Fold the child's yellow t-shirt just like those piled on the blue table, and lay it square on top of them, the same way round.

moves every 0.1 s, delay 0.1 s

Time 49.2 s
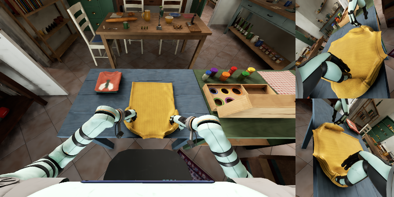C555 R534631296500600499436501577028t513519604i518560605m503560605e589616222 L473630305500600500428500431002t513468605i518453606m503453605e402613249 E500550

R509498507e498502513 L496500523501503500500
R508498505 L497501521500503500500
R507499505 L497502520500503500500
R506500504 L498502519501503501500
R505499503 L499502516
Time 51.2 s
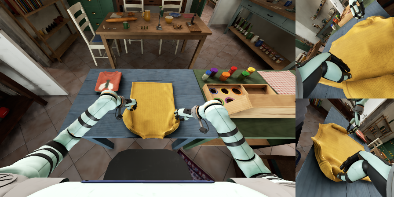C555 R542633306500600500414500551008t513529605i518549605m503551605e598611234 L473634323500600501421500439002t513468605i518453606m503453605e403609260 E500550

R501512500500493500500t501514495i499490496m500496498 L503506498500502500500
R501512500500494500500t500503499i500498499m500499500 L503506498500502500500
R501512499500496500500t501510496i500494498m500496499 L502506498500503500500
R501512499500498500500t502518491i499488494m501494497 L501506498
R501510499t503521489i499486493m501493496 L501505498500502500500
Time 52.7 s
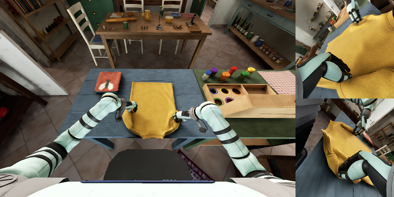C555 R542643307500600500408500538003t513532604i517548605m503547605e597612235 L472640322500600500417500444002t513468605i518453606m503453605e403610259 E500550

Ri500502501
hold
R501500499i501501501 L500499499
R502500498 L497499499
R503500497m501501501 L494499498
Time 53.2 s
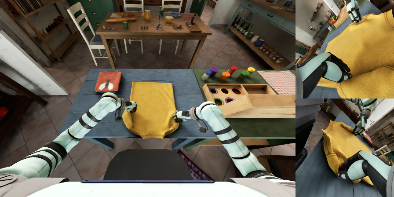C555 R542643307500600500408500538004t513532604i518548606m503548606e597612234 L471640322500600500417500444002t513468605i518453606m503453605e402609259 E500550

R503500497i501500500 L493500498
R503500496m500499500 L492500498
R503500496i500499499m500499500 L490499497
R504500496m500499500 L489500496500499500500
R505500495i499499500m500499500 L489501496
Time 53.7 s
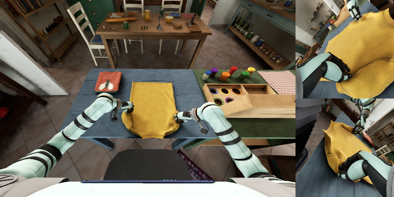C555 R544642305500600500408500538003t513532605i518548605m504548606e598611233 L466640321500600500417500444002t513468605i518453606m503453605e398608256 E500550

R505500495 L487500496500499500500
R505500496i500499500m500499499 L486500494500498500500
R505500495 L486501493500498500500
R505500494 L486501492500497501500
R505500495 L486502491500497501500
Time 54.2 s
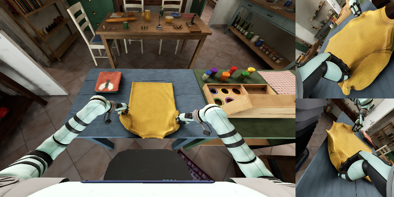C555 R546643303500600500408500538002t513532605i518547606m504547605e599610230 L457641319500600500420500440002t513468605i518453606m503453605e392606250 E500550

R506500495 L487501489500497500500
R506500494 L487501488500496500500e493499485
R505500494 L487502487500496500500e494499484
R505500494 L489501486500497500500e493497485
R505500494 L490501487500497501500
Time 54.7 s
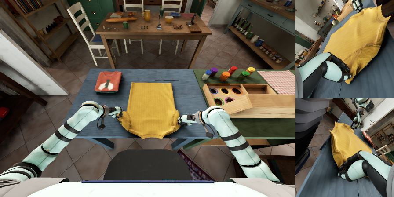C555 R548642301500600500408500538002t513532605i518547606m504547605e601609227 L450642313501600500424501435002t513468605i518453606m503453605e388605240 E500550

R505500495 L490501488500497501500
R505500495 L491500488500498500500
R504500495 L492500489500498500500
R504500495 L493500490500498500500
R504500495 L495500491499498500500
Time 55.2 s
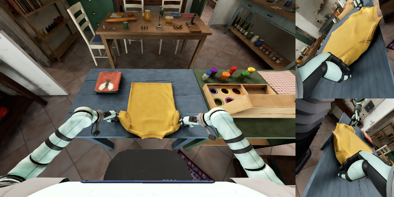C555 R550643299500600500408500538002t513532605i518547606m504547605e602609225 L444642308500600500427500432002t513468605i518453606m503453605e385604233 E500550

R503500496 L496499492499498501500
R503500497 L496499493
hold
hold
R501497499t500499500i500501500m500501500 L502494500500499500500t500501500m500499501
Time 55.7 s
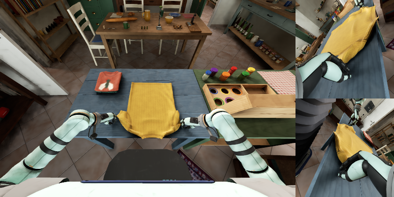C555 R551643297500600500408500538002t513532605i518547605m504547605e603608223 L442642305500600500428500431002t513468605i518453606m503453605e383602230 E500550

R501494499501499500500t500493500i500507500m500507500 L502488500t500507500i500494500m500494501
R501493500501498500500t500488500i500512500m500512500 L503484502501498500500t500512500i500488500m500488500
R500492500500497500500t500490500 L504483505t500516500i500484500m500484500
R500492500500497500500e500501514 L505483507500498500500t500515500i500485500m500485500
R501493501500497500500 L506483509500497500500m500491500
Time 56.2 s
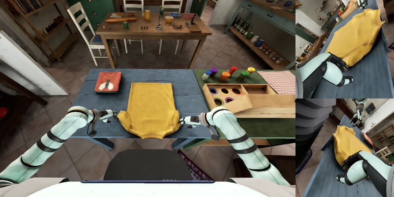C555 R551639298500600500406500535024t513521605i518558605m504558605e604607225 L443634307500600500431500428033t512483605i518438606m503437606e382601234 E500550

R500495502500496501500 L507486513500496500500e504502519
R499496503500495501500 L509488518500496500500e508503523
R499497505500495500500 L512488526500495500500e511503531
R498497506500494500500 L514488534500494500500e514503538
R498498507500493500500 L516489543500493500500e519502544
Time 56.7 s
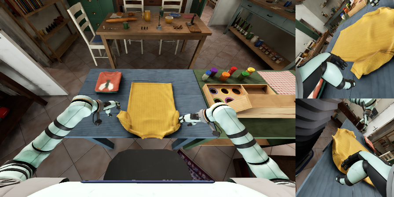C555 R550637301500600500403500526026t513520605i518559605m504559605e605606232 L448628321500600500438500422042t512488605i518433606m503434605e387602249 E500550

R497498508500493500500 L518490548501492500500e524500546
R497498508500493500500 L519491550501492500500e527498544
R497499507501494500500 L518493550501492500500e529496542
R498499505501495501500 L516495547501492500500e528495537
R498499502500496501500 L514497542501492500500e527494532
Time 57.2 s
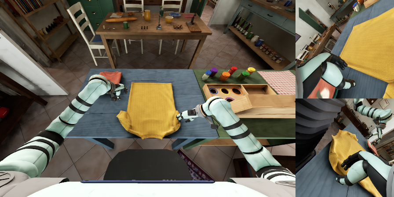C555 R547636305500600501401500514026t513520605i518559605m504559605e605605239 L457624348500600499450499413042t512488605i518433606m503433605e402601272 E500550

R498501501500496500500 L512499537501492500500
R499502501500497500500 L511501534502493500500
R500503500500498500500 L509504532502493500500
R500503500500498500500 L509506529501493500500
R500504500500498500500 L508507526501494501500
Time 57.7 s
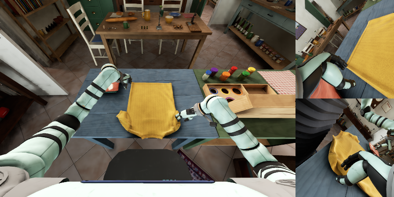C555 R546637306500600500400500508026t513520605i518559605m504559605e604605241 L462625366501600499461500408042t512488605i518433606m503433605e413597283 E500550

R500505499500498501500 L506507524501494501500
R500505499 L505508521501495500500
R500504499500499500500 L505508518501495500500
R500504499 L504508515501495500500
R501504499 L503507512
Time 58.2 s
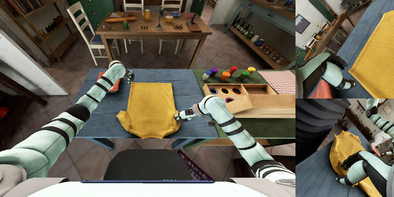C555 R546640306500600500400500505026t513520605i518559605m504559605e603606242 L466630380500600499472499404042t512488605i518433606m503433605e425592292 E500550

L503504506501498501500
hold
L500499497501500500500
L500498497
hold
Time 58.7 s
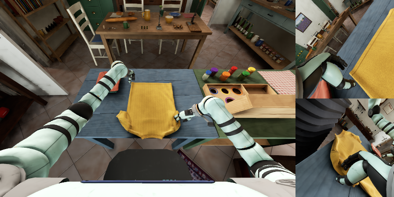C555 R546640306500600500400500505026t513520605i518559605m504559605e603606242 L466632382500600500473500404042t512488605i518433606m503433605e426591293 E500550

hold
Le495488507
Le487480511
L501498498e486476512
Le489475512
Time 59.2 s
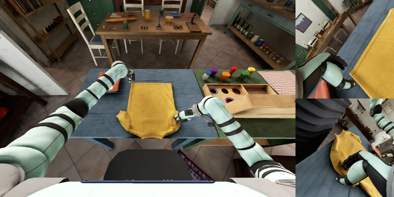C555 R546640306500600500400500506026t513520605i518559605m504559605e603606242 L466632382500600500473500404042t512488605i518433606m503433605e423587295 E500550

Le492474512
Le494474511
Le497475511
L501498497e500478509
L500498497e503488505
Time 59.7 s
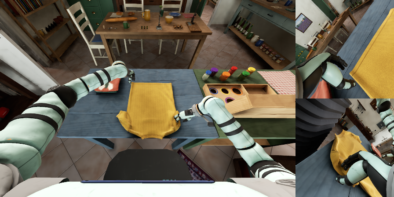C555 R546640306500600500400500506026t513520605i518559605m504559605e603606241 L466632382500600501473501404042t512488605i518433606m503433605e416571301 E500550

Le504497502
hold
L502499497
hold
R501497499t500495500i500504500m500504500
R501493499t500491500i500509500m500509500 L502500497500499500500
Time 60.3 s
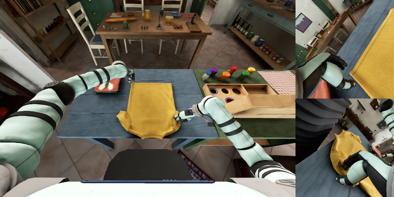C555 R546640306500600500400500506026t513520605i518559605m504559605e603606242 L466632382500600500473500404042t512488605i518433606m503433605e416570301 E500550

R500489499501501500500 L502501497500498500500
R500486500501502500500 L501501497500498500500
R500485500500503500500 L501501497500498500500
R499486499500503501500 L502502497500498500500
R496488499500504501500e496500511 L502502497500498500500
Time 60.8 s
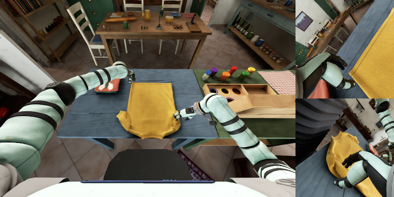C555 R545633306500600501400500509043t513512605i518567605m504568605e606603243 L466633382500600500476500403042t512488605i518433606m503433605e417571301 E500550

R493490500500505500500e493502512 L501501497500498501500
R487490501500506500500e491503515
R479491502500507500500e487505519 L501500497500499500500
R470491503500509500500e481508522
R461491504500511501500e474511526 L501500497500499500500
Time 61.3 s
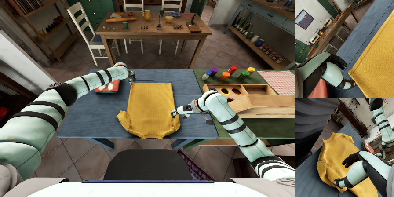C555 R537628308501600500402500520043t513511605i518567605m504568605e601606248 L466634382500600500479500402042t512488605i518433606m503433605e417571301 E500550

R455492504500512501500e467513528 L501500497
R450493504500513500500e460513530 L501501497500499500500
R447493505501513500500e454511529
R446495505501513501500e450510526 L502500497
R449497504501514501500e449508521 L502500497500499500500
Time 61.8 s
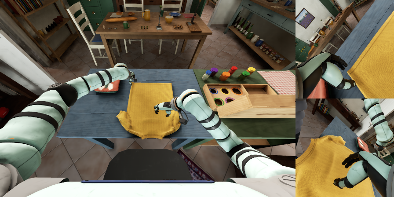C555 R512625310501600500409501541043t513511605i518567605m504568605e586611259 L466635382500600500480500402042t512488605i518433606m503433605e418572301 E500550

R454498504501513501500e451506517 L501500497
R458499503501512501500e457501517 L501500497500499501500
R461501502500512500500e466493522
R463503503500512500500e473487526 L502500497500499500500
R464504503501511500500e475484527
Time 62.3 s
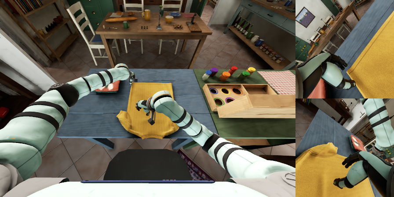C555 R485624314501600500423501564043t513511605i518568605m504568605e563611270 L467636382500600500482500402042t512488605i518433606m503433605e419572301 E500550

R465505503501511501500e474483526 L501500497
R468506502500511501500e473483523 L501500497500499500500
R470507502500510500500e469488514
R472507502501509500500e466493506 L502500497
R475507502501509500500 L502500497
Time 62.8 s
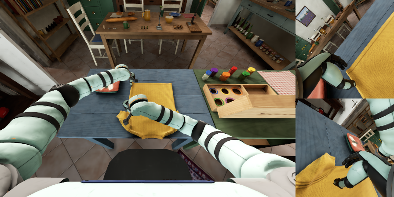C555 R467627316501600500437501577043t513511605i518568605m504568605e552606278 L467637382500600500484500401042t512488605i518433606m503433605e419572301 E500550

R478508501500508500500e470491503 L501500497500499500500
R480507500500507501500e475486508
R482506501501507501500e479483512
R487505500501505500500e482485511 L502500497
R495502500500502500500
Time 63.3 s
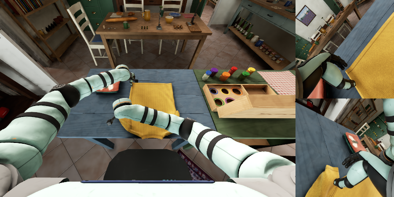C555 R454632318500600500449500586043t513511605i518568605m504568605e539602280 L467637382500600500484500401042t512488605i518433606m503433605e420573301 E500550

hold
L501498497
hold
R501500498 L501499497
R501504497e496493506 L501501497
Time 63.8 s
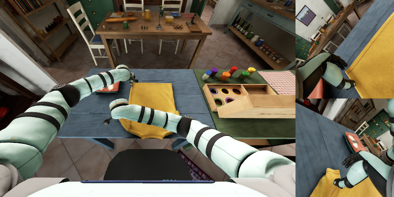C555 R452632318501600500451500587043t513511605i518568605m504568605e538601281 L467637382500600500484500401042t512488605i518433606m503433605e420573301 E500550

R501508497e497492507 L501503496
R501511497e497492506 L501504496
R501512496500500501500e496493506 L501504496500500501500
R501512496e496493506 L501505496
R500511496e494493505 L501504496
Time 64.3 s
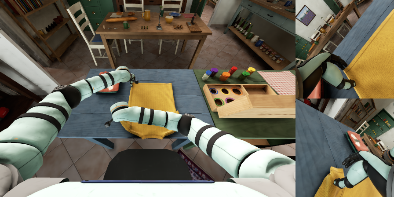C555 R452638317500600501451500587043t513511605i518568605m504568605e539599283 L467640381500600500484500401042t512488605i518433606m503433605e421574301 E500550

R500509497e493492505 L500503496
R501506497e494493505 L500502496501499500500
R502502498 L501500497
hold
hold
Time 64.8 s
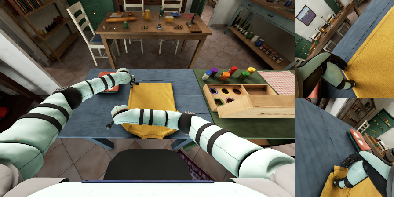C555 R452642316500600501451499587043t513511605i518568605m504568605e540598284 L467642381500600501485500401042t512488605i518433606m503433605e421575300 E500550

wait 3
R501498498 L500498496
hold
hold
R501499498
hold
L501499497
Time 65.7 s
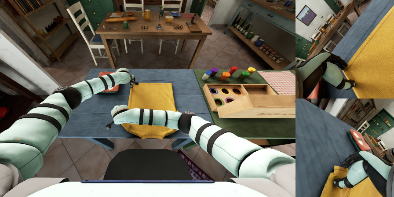C555 R452642316500600500451500587043t513511605i518568605m504568605e539598284 L467642381500600501485501401042t512488605i518433606m503433605e420575300 E500550

R502500498 L501500497
L501501497
R501500499 L501501497
R501501499 L501502497
R501501498 L501502497
R502501498 L501501497
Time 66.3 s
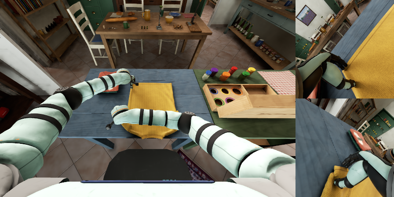C555 R452642316500600500451500587043t513511605i518568605m504568605e539598284 L467643381500600501485501401042t512488605i518433606m503433605e421576300 E500550

R502502499 L501501496
R501502499
L501502497
hold
R502501499 Li500501500
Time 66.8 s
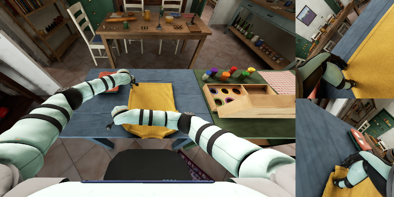C555 R451643316500600500451500587043t512511604i518568605m504568605e539598284 L467643381500600501485501401043t512488605i518433606m503433605e421576300 E500550

Rt501499500 Lt501500500
Rt501502500i500498500m500498500 Lt501496500i500503500m500502500
R502501498t500505500i500495500m500495500 L500501496t500494500i500505500m500505500
R503501497 L500502495t500495500i500505500
R503502497i500494500m500495500 L500502494t500495500i500506500m500505500
R503502497t500504500i500494500m500495500 L500502494t500495500i500506500m500505500
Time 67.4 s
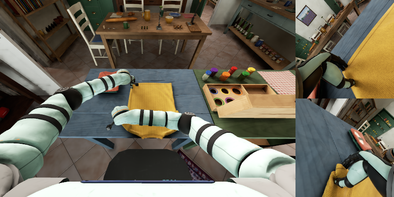C555 R452643316500600500451500587036t512514604i518563606m504563605e539598284 L467643381500600501485501401035t512485605i518437606m503438605e421576301 E500550

R503502497t500504500i500494500m500495500 L500502495t500495500i500506500m500505500
R503501497t500504500i500494500m500495500 L500502495t500496500i500506500m500505500
R503502497i500494500m500495500 L500502495t500495500i500506500m500505500
R503502497t500504500i500494500m500495500 L500502494t500495500i500507500m500505500
R503502496i500494500m500495500 L500503494t500495499i500507499m500505500
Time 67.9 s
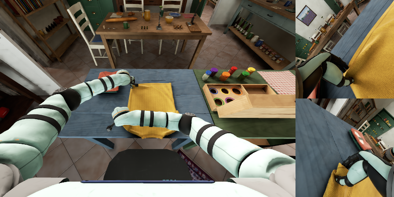C555 R452643314500600500451500587021t512520604i518553606m504555605e540599284 L467643379500600501485501401020t513478605i518445606m504446605e419576300 E500550

R503502496t500503501i500494500m500495500 L500503495t500495499i500507499m500505500
R503502497t501503501i500494500m500495500 L500502495t500495500i500506500m500505500
R503501497t501503501i500493500m500495500 L500502494i500505500m500504500
R503502497t501504500i500493499m500495500 L500502494t500496500i500505500m500504500
R503502496t500505500i500492498m500495500 L500503495t500495500i500506500m500505500
